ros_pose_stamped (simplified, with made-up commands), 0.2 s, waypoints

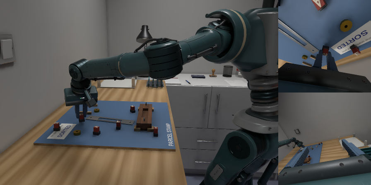R 400 -2 318, 49 87 -7, 87 -49 -4, 110. L 311 648 48, 41 -5 -91, 11 99 0, 15. Base. Camera -451 830 363, 83 -48 -29, -50 -87 1
right_pose: {position: {x: 0.3996, y: -0.0023, z: 0.3177}, orientation: {x: -0.639, y: -0.355, z: -0.582, w: 0.356}}
right_gripper: {position: 0.1100}
left_pose: {position: {x: 0.3108, y: 0.6475, z: 0.0483}, orientation: {x: 0.055, y: 0.975, z: -0.011, w: 0.213}}
left_gripper: {position: 0.0148}
base: {forward: 0.0000, left: 0.0000, turn_left: 0.000}

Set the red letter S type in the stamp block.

right_pose: {position: {x: 0.3996, y: -0.0025, z: 0.3177}, orientation: {x: -0.639, y: -0.355, z: -0.582, w: 0.356}}
left_pose: {position: {x: 0.3106, y: 0.6465, z: 0.0743}, orientation: {x: 0.060, y: 0.975, z: -0.008, w: 0.214}}
left_gripper: {position: 0.0111}
base: {forward: 0.0000, left: -0.0002, turn_left: 0.000}
